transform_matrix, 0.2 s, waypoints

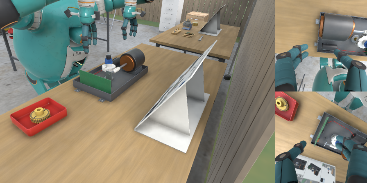R 333 -169 1021, -1 1 -100, -42 91 1, 80, tips 0 -49 146, 12 48 147, -12 48 146. L 347 148 998, -1 0 -100, 0 -100 0, 69, tips 0 44 145, 12 -42 147, -12 -43 147. Base. Camera 810 -751 1272, -33 78 -53, 90 43 7
right matrix: -0.906 -0.423 -0.009 0.333 -0.423 0.906 0.012 -0.169 0.003 0.015 -1.000 1.021; gripper: 0.080; thumb: 0.000 -0.049 0.146; index: 0.012 0.048 0.147; middle: -0.012 0.048 0.146
left matrix: 1.000 -0.002 -0.008 0.347 -0.002 -1.000 0.001 0.148 -0.008 -0.001 -1.000 0.998; gripper: 0.069; thumb: 0.000 0.044 0.145; index: 0.012 -0.042 0.147; middle: -0.012 -0.043 0.147
base: 0.000 0.000 0.000

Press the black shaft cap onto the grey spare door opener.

right matrix: -0.906 -0.423 -0.004 0.331 -0.423 0.906 -0.002 -0.177 0.004 0.000 -1.000 1.023
left matrix: 1.000 -0.002 -0.008 0.347 -0.002 -1.000 0.002 0.148 -0.008 -0.002 -1.000 0.998; thumb: 0.000 0.043 0.145; index: 0.012 -0.043 0.147
